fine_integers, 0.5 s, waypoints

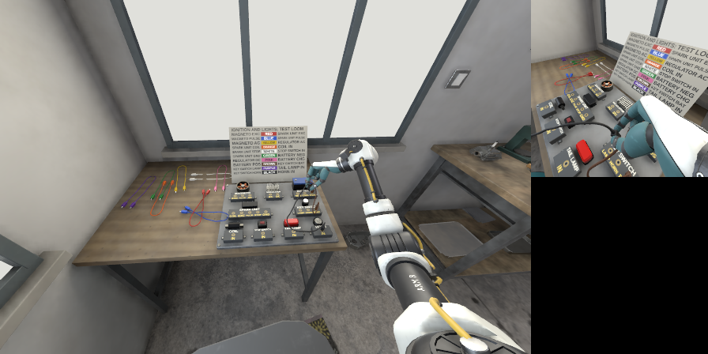R 553 -324 180, -20 50 -84, 93 36 -1, 0, tips 14 35 124, 16 55 126, 7 45 63, -10 43 56, -22 41 51. Base. Camera 92 -10 666, 74 -20 -64, -25 -97 1
55271,-32382,18000,-14883,-21709,-4324,15,1351,3506,12409,1606,5549,12565,653,4493,6276,-972,4261,5587,-2166,4147,5110,0,0,0

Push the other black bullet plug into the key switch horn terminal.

54359,-34175,10461,-15770,-19098,-6276,13,1774,6194,11309,2165,2857,11254,651,4493,6264,-980,4243,5588,-2102,4065,5180,2,-3,-2
